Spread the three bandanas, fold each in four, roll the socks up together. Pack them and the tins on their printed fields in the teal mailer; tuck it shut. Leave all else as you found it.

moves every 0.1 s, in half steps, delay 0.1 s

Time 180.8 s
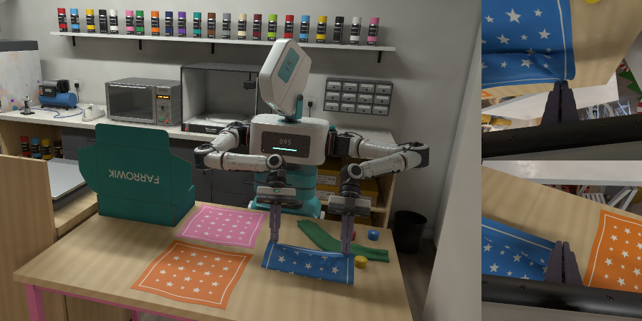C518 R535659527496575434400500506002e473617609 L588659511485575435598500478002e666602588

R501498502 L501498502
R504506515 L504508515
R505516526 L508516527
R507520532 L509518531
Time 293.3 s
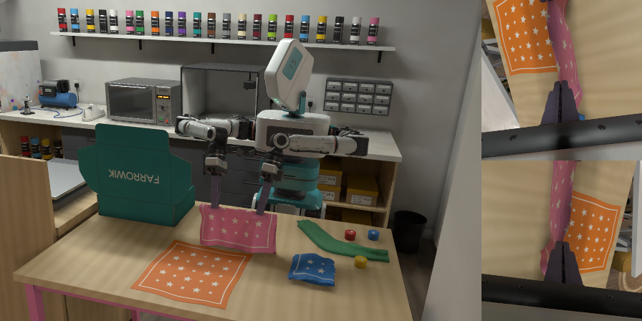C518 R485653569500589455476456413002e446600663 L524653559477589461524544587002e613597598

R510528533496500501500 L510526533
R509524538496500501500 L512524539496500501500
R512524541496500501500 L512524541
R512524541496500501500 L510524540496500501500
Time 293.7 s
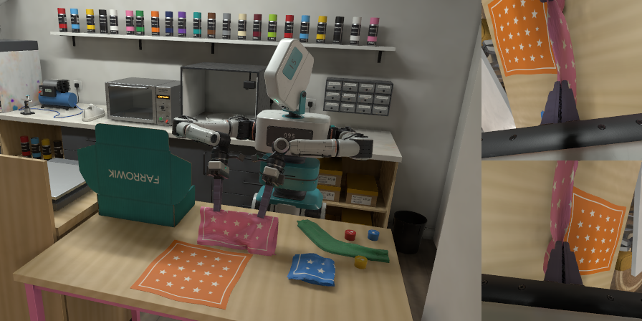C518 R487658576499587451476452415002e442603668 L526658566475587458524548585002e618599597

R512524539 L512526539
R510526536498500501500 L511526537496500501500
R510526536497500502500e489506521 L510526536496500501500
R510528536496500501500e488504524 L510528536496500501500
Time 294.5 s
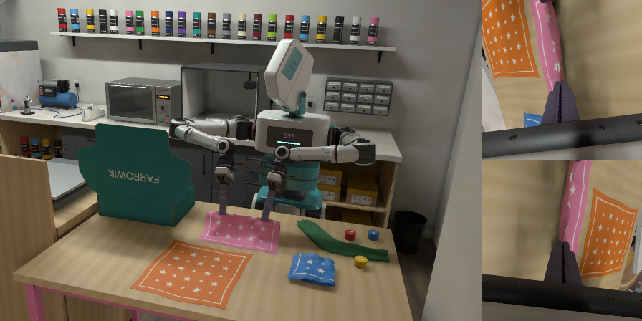C518 R491670592498584446477447419002e437607678 L531670582474584452523553582002e621603597

R507526530496500501500 L506526528496500501500
R508526527496500501500 L507526525496500501500
R507526522497500502500 L505526524
R505524519497500502500 L506526521497500500500
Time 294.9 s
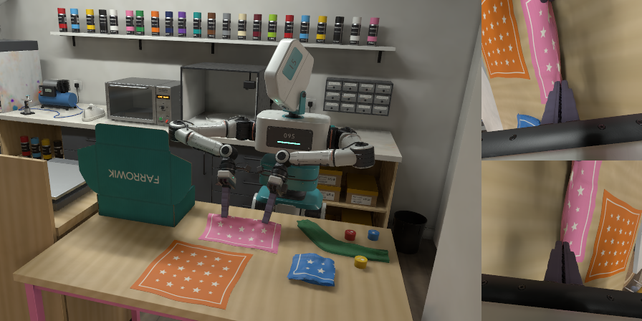C518 R493676598497582443478444420002e436610682 L532676588473582450522556580002e620606596

R505524519 L506524518496500501500
R505524516497500500500 L505522516e493510500
R505520514 L504520515498500501500e493506500
R502514509498500501500 L501514512498500501500
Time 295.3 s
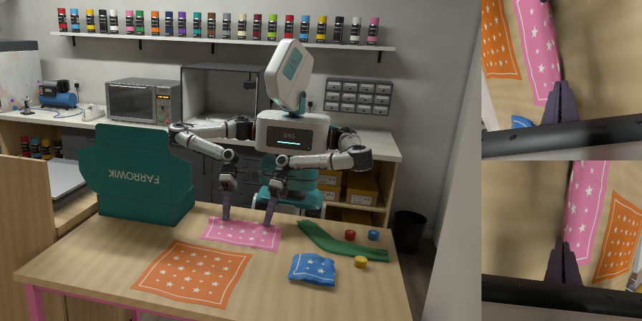C518 R494681602497581441478442421002e435614683 L534681592473581448522558578002e619609596

R500510507498500501500 L500510507
L501506502
hold
L500500500
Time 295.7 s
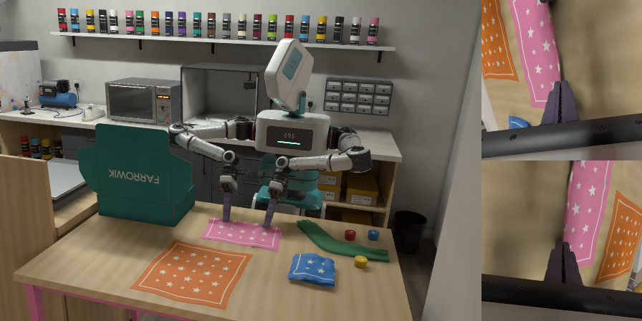C518 R494683603496580441478441422002e435615684 L534683593473581447522558578002e618610596

R500500500
R500500500500500500510 L500498500500500500510
R500500500498500501508 L500498500498500501508
R499498498498500501518 L500498500498500501518
R499498498 L499498498
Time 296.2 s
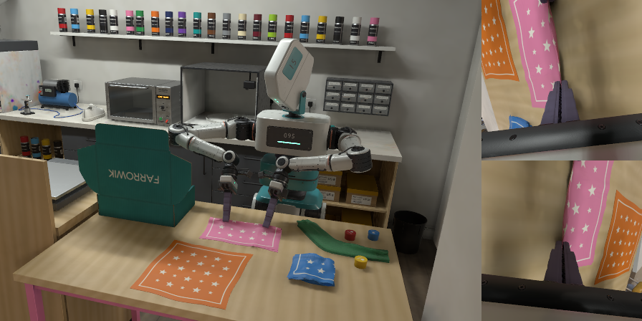C518 R494683603496580440478441422002e435615684 L534683593472580447522559578002e618610596

R500496497500500500520 L499496498499500498512
R500496497 L499496498
L500496497500500500500
R500498503502500499500 L501498502503500500500
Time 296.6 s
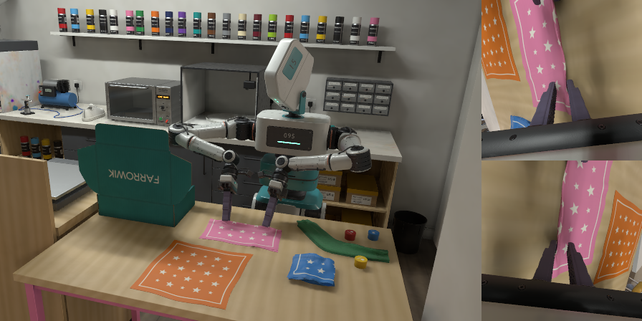C518 R494682603496580440479441422022e435615684 L534682593473580447522559578022e617609596

R502498509503500498500 L503500508504500499500
R504498515506500498500 L504500515506500498500
R506498518509500498500 L505498519508500497500
R505496519509500498500 L506494521509500498500
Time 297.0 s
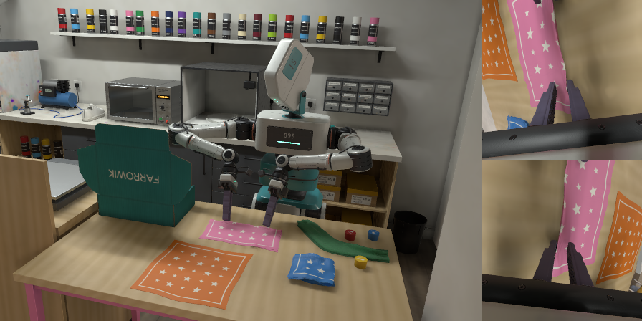C518 R495682605497582443478444420022e435614684 L534682595473582450522556580022e618609596

R506492521510500497500 L506490521510500497500
R505484519512500496500 L506484518512500496500
R505480516513500497504 L504480515512500496504
R503476510513500497500 L503476510513500497500
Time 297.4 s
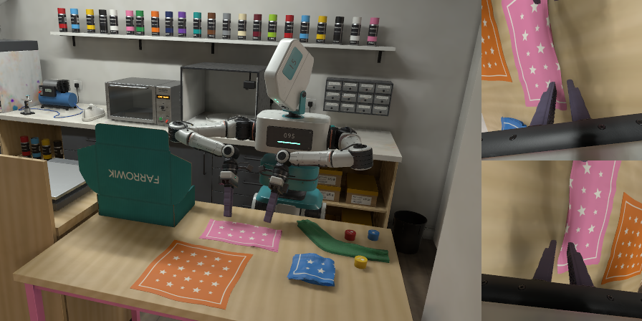C518 R496679610499587450476451416022e435612685 L536679599475587457524549584022e619608596

R503474508510500497500 L503476508510500497500
R502480506508500497500 L502480506508500497500
R501486504506500498500 L500486503506500498500
L500492500
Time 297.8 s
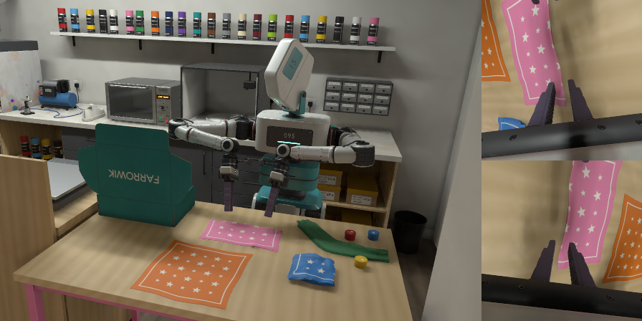C518 R496674611501590457476458413026e435609684 L536674601477590463525542587026e620605596

L500498500
hold
hold
hold
R502498496502504499500 L506498498499502498500
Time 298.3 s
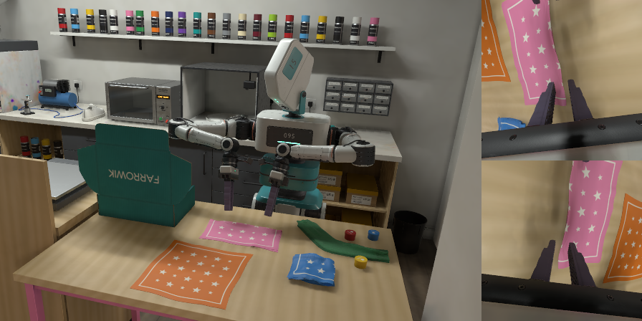C518 R496674611501590457475459412026e435608684 L536674601477590464525541588026e620604596

R504496492504508499504e507488480 L514494492499506496503
R505494486506514498500 L522492486498512494500
R506494485506520495507 L527488482497518492504
R508492481508526494500 L533486480494522489500
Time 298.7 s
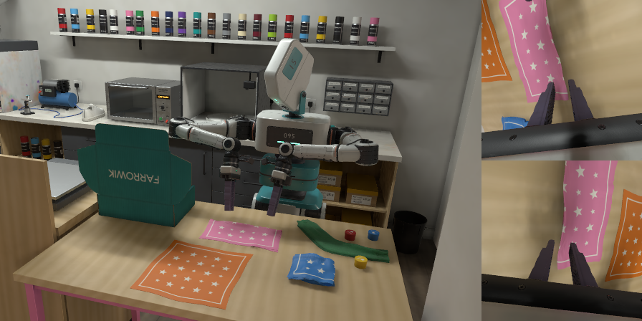C518 R497673609499592461468462413033e436607680 L540672599478591464532541585030e623603596

R509492478510528493503 L536482478493524488500
R509492478510528493500 L539484478493524488500
R510492480511528494504 L537484476494524489504
R510492480511528494500 L537482476493524488500
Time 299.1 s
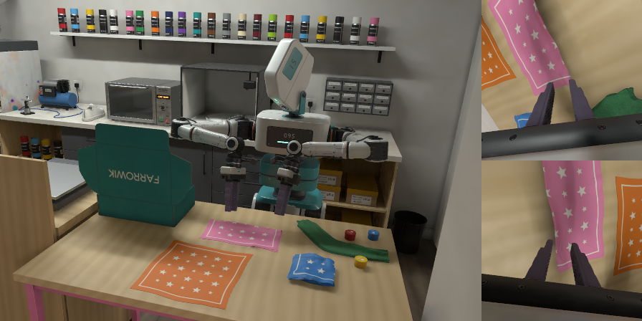C518 R499671605496595468448471420040e440605672 L548669594479591464551542576034e632600597

R510492477510530493503 L537482476493524488500
R509492478510530493500 L537482476493524488500e541480511
R510494480509528496504 L537484476493524488504
R511492479508528494500 L537484476493524488500
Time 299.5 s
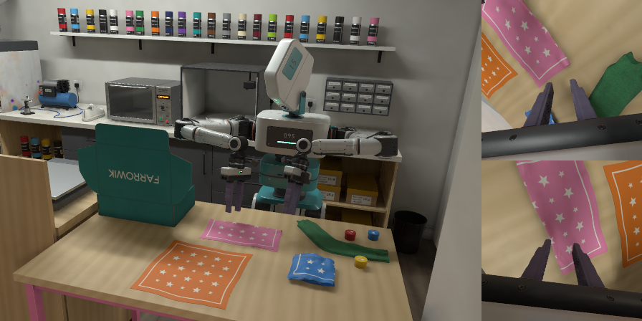C518 R501670600495597477430480432047e445604664 L556665589480591463567540562038e641597599

R510492480510528493503 L537484476493526488500
R510494480510528493500 L535484476493526488500
R511498481508528494500e522492476 L532486476493524488503
R509502483506528495500 L526488475494526489500
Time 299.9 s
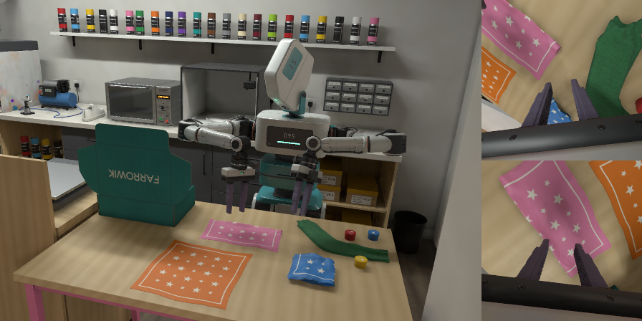C518 R504668596496599485416489448050e450603657 L564661584481591462581536546041e650595602

R508504484505530496503 L522490473493528490500
R506506485503530498500 L519492473493528490500
R507508487503528498500 L518494474493528490503
R506510488505528496500 L517496472493528490500
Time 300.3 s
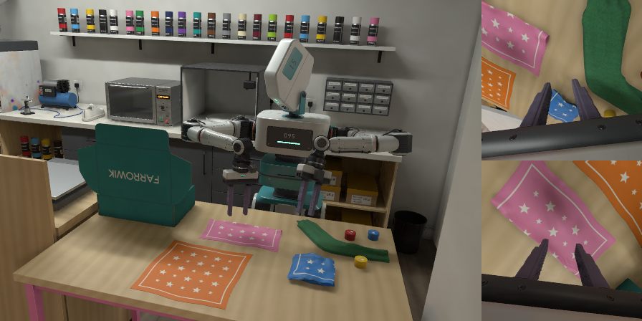C518 R505669592496599490406493468053e454603653 L569659578480590462592531525044e657595605

R507510487505528496500 L517496472491528489500
R507508487503528498500 L515496473491530492500
R509508488503528498504 L515494473491530492503
R509510488503528498500 L517496472493528490500
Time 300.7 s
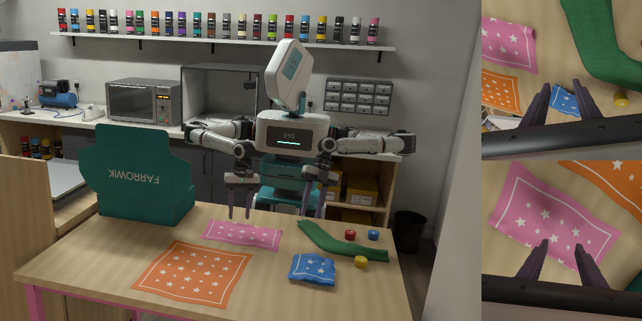C518 R507671589497600494401496489053e458604649 L572658572477589461597526502047e662596607

R507510487503528498505 L515496471493528490500
R507510487503528498500 L515496473493528490500
R509508488503526498500 L516496475493528490503e514496509
R507508490503524498500 L515496476492526493500
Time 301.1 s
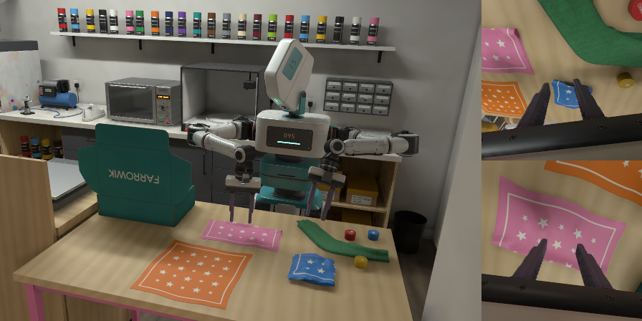C518 R509673587498600498401498510058e461605646 L575657566475589462596518480050e665597609

R506508491503522498500 L511496479492522493500
R504506492503518498500 L508496484495516494500
R504504495500512497503 L506498488496512495500
L504498495
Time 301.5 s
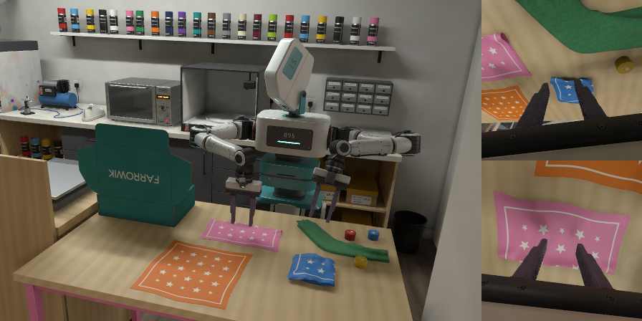C518 R510675585500600500403500526058e464606644 L578656562473588462593513464050e667597610

hold
hold
R499500498500500500503
hold
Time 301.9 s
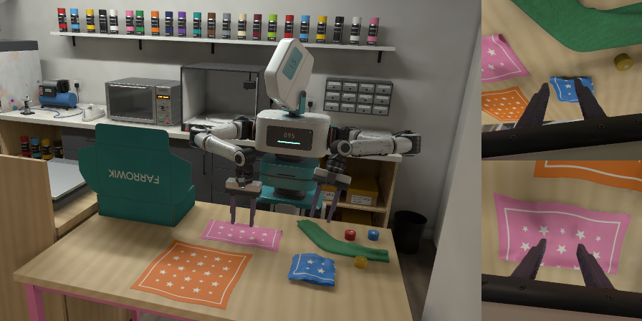C518 R510675585500600500404500527061e464606644 L578656561473588462592512463050e668597610

hold
hold
R502510499
R502522499500502500497
R499534498500504500500
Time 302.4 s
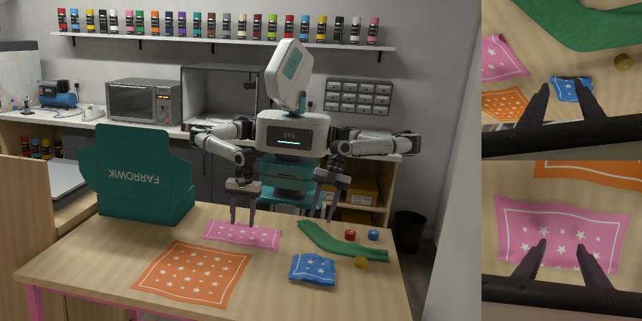C518 R510676584500600500404500527061e464607644 L578656561473588461592512463050e668597610

R498538497
R499534498500502500500
R500526500
R500516500
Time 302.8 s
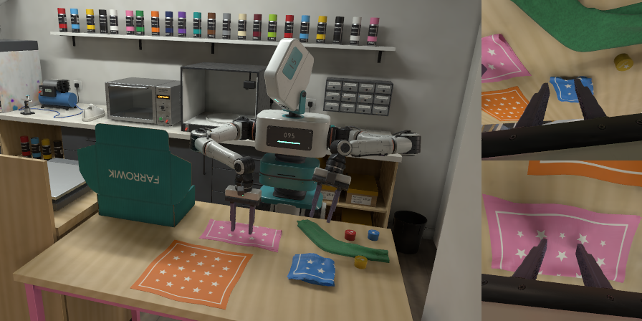C518 R510683584500600500404500529058e464610643 L578656561473588461592512463050e668597610

R500510500
hold
hold
hold
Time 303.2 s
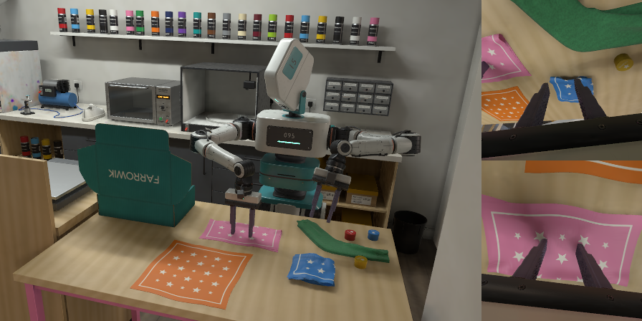C518 R510686584500600500404500529058e464612643 L578656561473588461592512463050e668597610

R499502498
R500504500
R500506500
R500508500
R500508500501500502492
hold
R499510498500500500490
hold
